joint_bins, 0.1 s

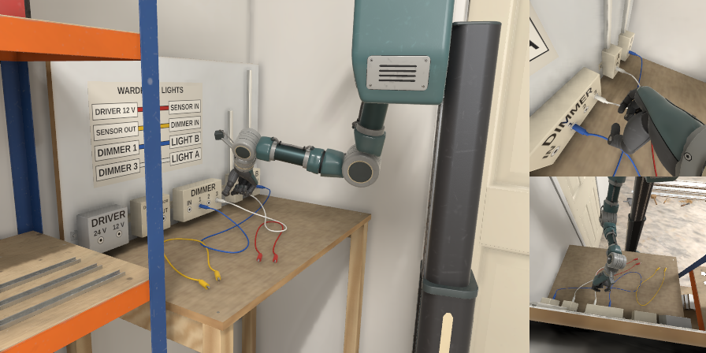R joints 5 15 -2 96 -17 -83 110, 516 -334 82, 45 8 -89, -12 -98 -15, 11, tips 17 28 107, 17 66 108, 6 44 74, -10 40 66, -21 39 59. Torso joints 914. Base. Camera 19 924 442, 28 -94 -21, -96 -29 2

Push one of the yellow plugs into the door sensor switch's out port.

120 133 122 137 135 136 116 29 128 128 128 128 128 128 128 128 128 128 128 128 128 128 128 128 128 128 128
